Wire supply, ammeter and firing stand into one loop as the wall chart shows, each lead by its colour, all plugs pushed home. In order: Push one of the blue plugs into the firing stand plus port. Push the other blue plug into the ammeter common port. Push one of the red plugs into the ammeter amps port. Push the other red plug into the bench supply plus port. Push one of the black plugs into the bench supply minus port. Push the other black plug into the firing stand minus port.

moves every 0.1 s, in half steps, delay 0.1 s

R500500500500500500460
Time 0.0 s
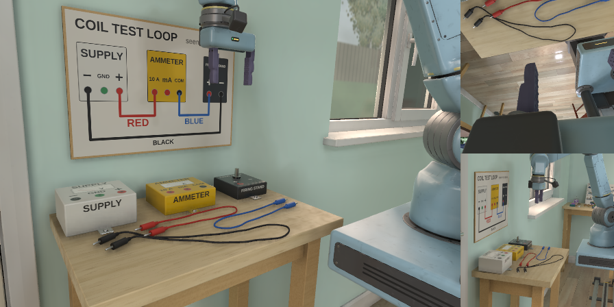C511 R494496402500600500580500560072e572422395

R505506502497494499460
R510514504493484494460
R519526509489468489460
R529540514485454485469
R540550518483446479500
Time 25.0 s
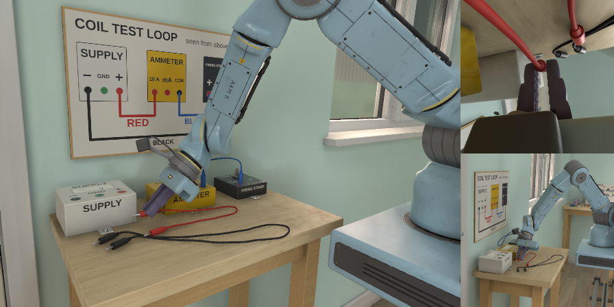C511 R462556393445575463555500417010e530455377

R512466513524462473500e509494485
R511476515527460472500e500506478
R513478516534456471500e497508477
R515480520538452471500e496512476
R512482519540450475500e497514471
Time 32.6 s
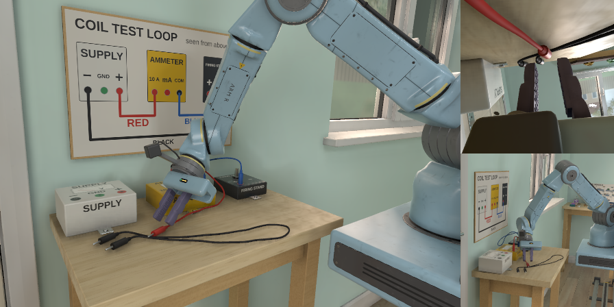C511 R468562386461571441583500444021e525459388

R495512493
R498506496
hold
R500500500
R498500501500500500479
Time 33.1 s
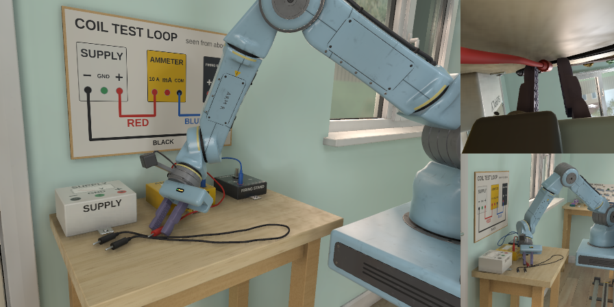C511 R468564385461571441583500444021e524461388

hold
hold
hold
hold
hold
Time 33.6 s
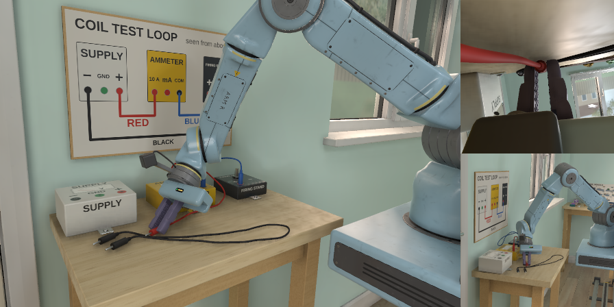C511 R467564385461571441583500444010e524461388

hold
hold
R500480500
R498458501502500499500
R496436502507494497500
R491422504512488493500e533458476
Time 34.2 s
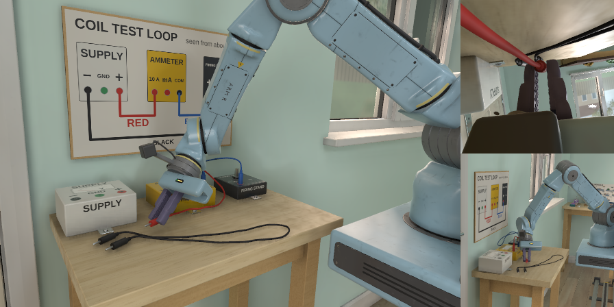C511 R467556385462572442584500446010e528455387

R488422507524476486500e528470458
R486432508537468480500e520484453
R485444511546462481500e511496452
R486454512550460484500
R483466511550460486500
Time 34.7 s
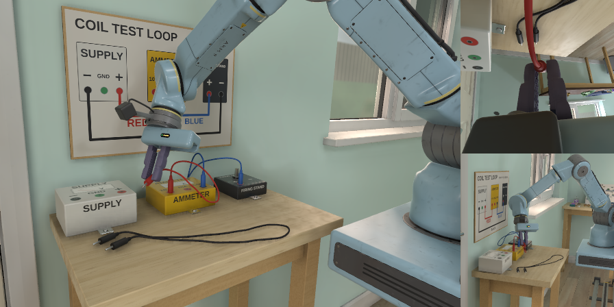C511 R464538388489593464596501473010e533451375

R482470514552460490500
R482476514552460494500
R480478515553458498500
R477484514555458501500
R476488514552460507500
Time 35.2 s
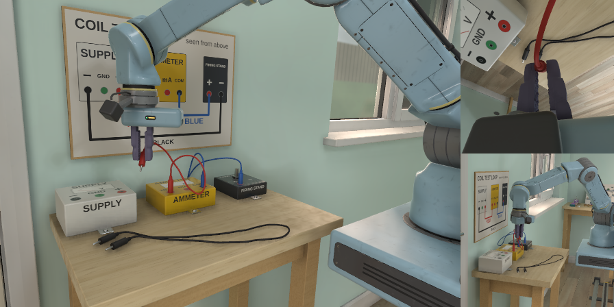C511 R458531392497599515599500515010e533455363

R476490514552460511500
R475494512552460516500
R472502511551458520500
R470510512548460522500
R471528510541464522500
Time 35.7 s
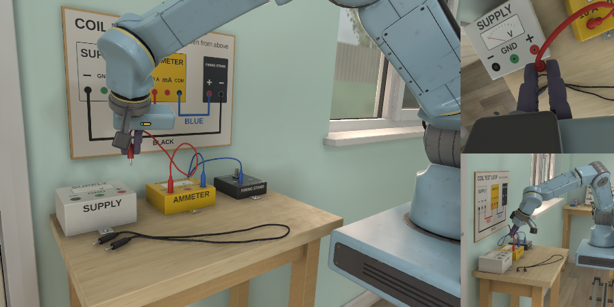C511 R451530396472583549588501548010e537460347

R476544505532472519500
R484548504518484512500
R494542502508494503500
R498526501
R500514500
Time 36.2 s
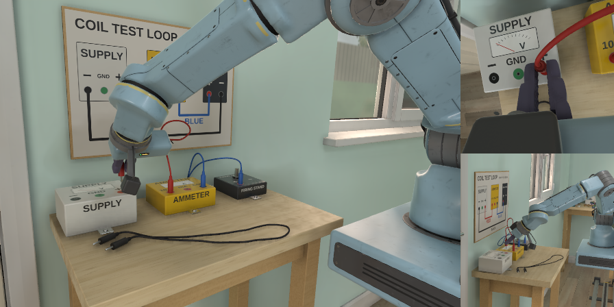C511 R447540397458571556580500559010e536469339

hold
hold
hold
hold
hold
